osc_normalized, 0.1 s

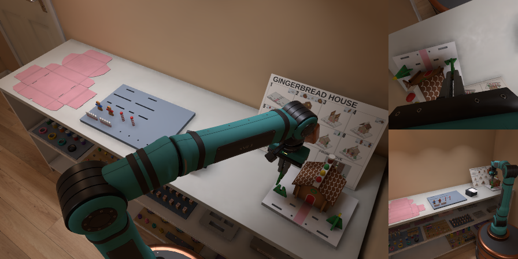R 406 -371 152, 1 0 -100, 42 91 0, 5. Camera -227 -277 959, 66 21 -72, 25 -97 -5

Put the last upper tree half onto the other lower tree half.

[-0.001, -0.004, -0.021, 0.000, 0.000, 0.000, 1.00]
